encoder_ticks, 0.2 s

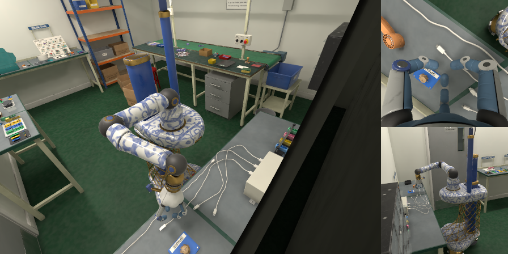R joints 90 83 83 108 75 -87 108, 413 -361 58, 1 -34 -94, -2 94 -34, 26, tips 0 -21 133, 18 11 133, -18 11 133. Torso joints 522. Base. Camera 724 -497 759, -56 54 -63, 73 68 -7
3077,2993,2997,3280,2905,1056,3277,26,0,-21,133,18,11,133,-18,11,133,522,0,0,2048

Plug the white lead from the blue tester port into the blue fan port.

3074,3016,2964,3241,2880,1075,3289,26,0,-21,133,18,10,133,-18,11,133,522,0,0,2048
